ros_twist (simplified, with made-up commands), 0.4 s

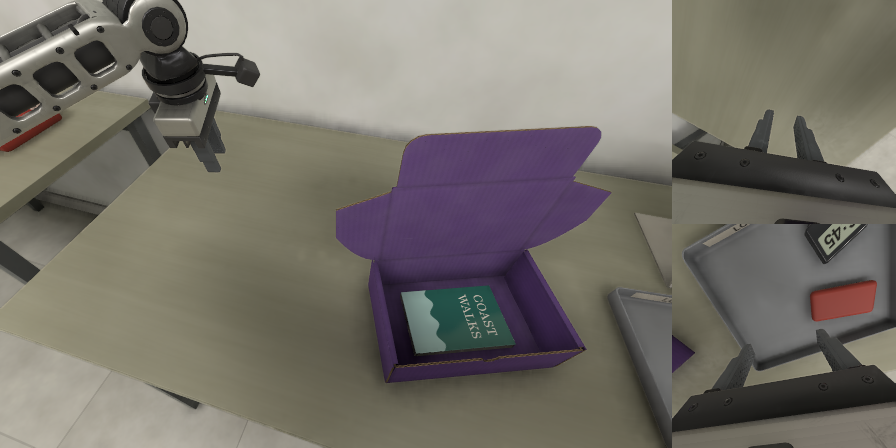R 208 -547 100, 1 -1 -100, -34 -94 1, 87. L 523 195 201, 17 0 -99, -99 0 -17, 30. Base. Head 0 50. Camera 117 0 511, 65 0 -76, 0 -100 0

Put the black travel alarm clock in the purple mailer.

right_twist: {linear: {x: 0.124, y: -0.185, z: -0.006}, angular: {x: 0.02, y: 0.00, z: 0.67}}
right_gripper: {position: 0.087}
left_twist: {linear: {x: 0.000, y: 0.000, z: 0.000}, angular: {x: 0.00, y: 0.00, z: 0.00}}
left_gripper: {position: 0.030}
cmd_vel: {linear: {x: 0.000, y: 0.000}, angular: {z: 0.000}}
head: {pan: 0.00, tilt: 0.00}
